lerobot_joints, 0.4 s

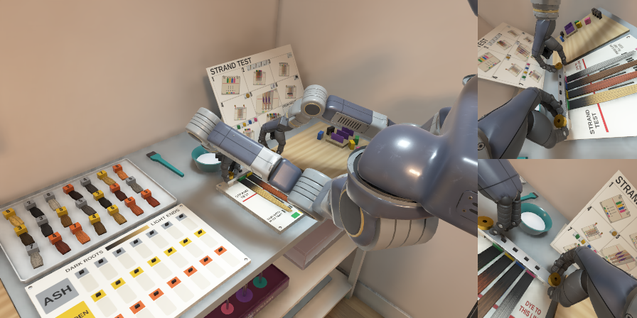R joints 36 50 -66 89 28 -76 31, 581 -153 57, 0 0 -100, 100 9 0, 27, tips 13 24 125, 24 67 126, 6 66 125, -9 42 57, -22 41 52. L joints -33 57 51 63 -5 -96 -76, 583 25 56, 0 -1 -100, -34 94 0, 27, tips 17 -24 125, 24 -65 126, 7 -67 126, -11 -43 55, -22 -42 51. Torso joints 540. Base. Camera -44 627 692, 58 -59 -56, -70 -72 3
{"right_j1.pos": 36.1, "right_j2.pos": 49.9, "right_j3.pos": -65.5, "right_j4.pos": 89.1, "right_j5.pos": 27.6, "right_j6.pos": -76.1, "right_j7.pos": 31.2, "right_grip.pos": 29, "right_thumb_x.pos": 13.4, "right_thumb_y.pos": 24.5, "right_thumb_z.pos": 124.7, "right_index_x.pos": 24.3, "right_index_y.pos": 67.3, "right_index_z.pos": 126.3, "right_middle_x.pos": 6.2, "right_middle_y.pos": 66.4, "right_middle_z.pos": 125.5, "right_ring_x.pos": -9.3, "right_ring_y.pos": 42.0, "right_ring_z.pos": 56.9, "right_little_x.pos": -21.9, "right_little_y.pos": 41.5, "right_little_z.pos": 51.5, "left_j1.pos": -33.0, "left_j2.pos": 56.6, "left_j3.pos": 51.2, "left_j4.pos": 62.9, "left_j5.pos": -4.7, "left_j6.pos": -95.5, "left_j7.pos": -76.4, "left_grip.pos": 28, "left_thumb_x.pos": 16.8, "left_thumb_y.pos": -24.2, "left_thumb_z.pos": 124.5, "left_index_x.pos": 23.6, "left_index_y.pos": -65.4, "left_index_z.pos": 125.8, "left_middle_x.pos": 6.6, "left_middle_y.pos": -67.1, "left_middle_z.pos": 125.9, "left_ring_x.pos": -10.6, "left_ring_y.pos": -43.4, "left_ring_z.pos": 55.4, "left_little_x.pos": -22.3, "left_little_y.pos": -41.7, "left_little_z.pos": 50.7, "t1.pos": 540.2, "forward.pos": 0.0, "left.pos": 0.0, "turn_left.pos": 0.0}

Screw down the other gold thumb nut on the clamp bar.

{"right_j1.pos": 39.2, "right_j2.pos": 57.4, "right_j3.pos": -64.5, "right_j4.pos": 74.6, "right_j5.pos": 68.5, "right_j6.pos": -69.4, "right_j7.pos": -29.3, "right_grip.pos": 30, "right_thumb_x.pos": 14.4, "right_thumb_y.pos": 25.5, "right_thumb_z.pos": 124.7, "right_index_x.pos": 23.3, "right_index_y.pos": 68.8, "right_index_z.pos": 125.3, "right_middle_x.pos": 6.2, "right_middle_y.pos": 68.7, "right_middle_z.pos": 125.5, "right_ring_x.pos": -9.5, "right_ring_y.pos": 40.4, "right_ring_z.pos": 64.1, "right_little_x.pos": -21.8, "right_little_y.pos": 40.4, "right_little_z.pos": 57.5, "left_j1.pos": -51.0, "left_j2.pos": 50.7, "left_j3.pos": 57.7, "left_j4.pos": 80.1, "left_j5.pos": -23.0, "left_j6.pos": -76.5, "left_j7.pos": -33.0, "left_grip.pos": 30, "left_thumb_x.pos": 15.8, "left_thumb_y.pos": -24.8, "left_thumb_z.pos": 124.5, "left_index_x.pos": 23.6, "left_index_y.pos": -67.9, "left_index_z.pos": 125.8, "left_middle_x.pos": 6.6, "left_middle_y.pos": -67.7, "left_middle_z.pos": 125.9, "left_ring_x.pos": -9.6, "left_ring_y.pos": -41.4, "left_ring_z.pos": 61.4, "left_little_x.pos": -21.3, "left_little_y.pos": -39.7, "left_little_z.pos": 55.6, "t1.pos": 539.8, "forward.pos": -0.3, "left.pos": 0.0, "turn_left.pos": 0.0}
